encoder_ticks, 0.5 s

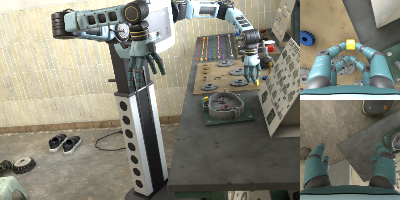R joints 7 108 2 106 -70 93 106, 388 -438 314, 0 0 -100, 0 100 0, 112, tips 19 -66 131, 19 66 131, -19 66 131, -19 -66 131. L joints 72 60 -95 103 -104 72 -44, 447 275 48, 0 0 -100, 2 -100 0, 15, tips 18 17 131, 19 -14 131, -19 -6 130, -19 5 131. Torso joints 780. Base. Camera 1123 -1260 677, -62 69 -37, 77 61 -16
2129,3280,2068,3257,1252,3111,3254,112,19,-66,131,19,66,131,-19,66,131,-19,-66,131,2869,2736,970,3222,866,2869,1551,15,18,17,131,19,-14,131,-19,-6,130,-19,5,131,780,0,0,2048

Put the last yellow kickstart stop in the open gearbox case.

2130,3279,2067,3257,1252,3111,3254,112,19,-66,131,19,66,131,-19,66,131,-19,-66,131,2918,2631,965,3309,864,2938,1265,0,18,9,128,19,-1,126,-19,6,124,-19,-7,125,780,0,0,2048
